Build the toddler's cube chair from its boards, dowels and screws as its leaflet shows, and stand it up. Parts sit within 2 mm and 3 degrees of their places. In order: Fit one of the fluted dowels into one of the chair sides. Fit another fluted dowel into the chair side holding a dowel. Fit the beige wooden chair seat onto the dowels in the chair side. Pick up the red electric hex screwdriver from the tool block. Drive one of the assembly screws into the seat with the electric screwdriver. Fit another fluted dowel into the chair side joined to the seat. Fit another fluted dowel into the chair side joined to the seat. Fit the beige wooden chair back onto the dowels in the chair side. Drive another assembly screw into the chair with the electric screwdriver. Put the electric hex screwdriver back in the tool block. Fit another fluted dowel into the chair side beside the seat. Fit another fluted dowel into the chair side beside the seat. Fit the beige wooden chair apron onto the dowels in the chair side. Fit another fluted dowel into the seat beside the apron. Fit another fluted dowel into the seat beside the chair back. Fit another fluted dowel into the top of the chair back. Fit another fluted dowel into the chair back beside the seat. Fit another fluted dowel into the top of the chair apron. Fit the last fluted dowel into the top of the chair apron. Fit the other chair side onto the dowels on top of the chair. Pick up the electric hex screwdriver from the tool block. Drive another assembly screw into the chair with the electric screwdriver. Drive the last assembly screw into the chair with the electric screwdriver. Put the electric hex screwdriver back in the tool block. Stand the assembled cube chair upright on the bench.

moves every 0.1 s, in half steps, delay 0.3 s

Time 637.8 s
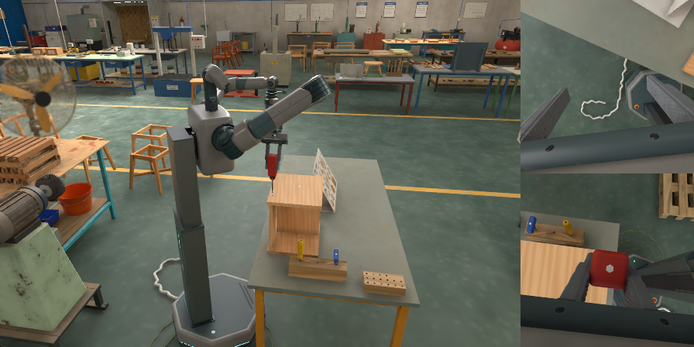C526 R513694646491586450402500519042e557591617 L517693818500600500537500407128e435633835

R497520494
R498520495
hold
hold
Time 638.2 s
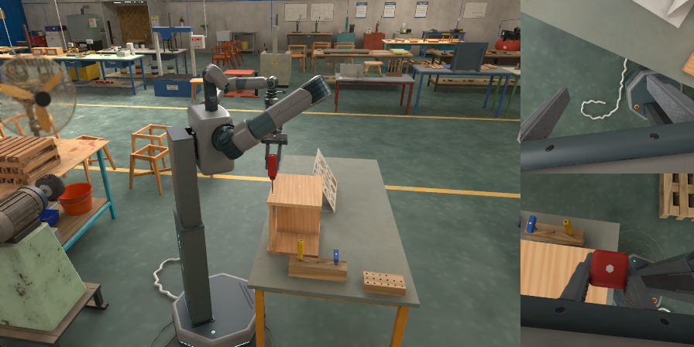C526 R513695646491586450402500519042e557592618 L517692818500600500537500407128e435633835

hold
hold
hold
hold
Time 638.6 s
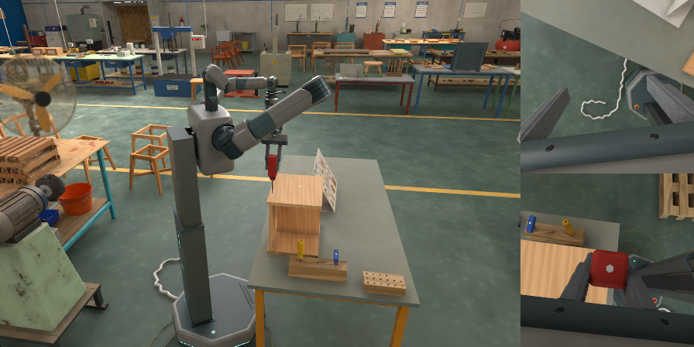C526 R513695646491586450402500519042e557592618 L517693818500600500537500407128e435633835

R497514494
hold
hold
hold
